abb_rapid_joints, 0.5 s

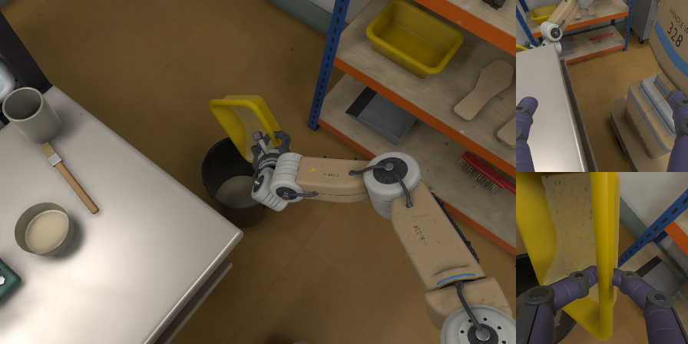R joints 74 44 -92 70 -37 -65 -146, 575 -535 513, 50 -67 -55, -60 -72 35, 0, tips 0 -8 145, 0 7 145. L joints 109 38 -55 91 -84 49 146, 383 103 903, -27 -80 -54, -94 33 -1, 126, tips 0 75 146, 0 -74 147. Torso joints 196. Camera 278 -80 1516, 24 -33 -91, -78 -62 1
T_ROB_R: MoveAbsJ [74.0,43.7,-91.7,69.7,-37.2,-65.0,-145.6], vmax, fine, tool0;
T_ROB_R: g_MoveTo 0.0;
T_ROB_R: Set_thumb [0.0,-8.4,144.6];
T_ROB_R: Set_index [0.0,7.0,145.2];
T_ROB_L: MoveAbsJ [108.5,37.8,-55.0,90.6,-83.7,48.9,146.4], vmax, fine, tool0;
T_ROB_L: g_MoveTo 126.1;
T_ROB_L: Set_thumb [0.0,74.6,146.0];
T_ROB_L: Set_index [0.0,-74.1,146.5];
Set_torso [196.2];

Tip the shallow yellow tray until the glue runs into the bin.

T_ROB_R: MoveAbsJ [70.7,49.0,-78.2,65.2,-43.6,-50.7,-136.9], vmax, fine, tool0;
T_ROB_R: Set_thumb [0.0,12.4,133.1];
T_ROB_R: Set_index [0.0,-21.9,127.4];
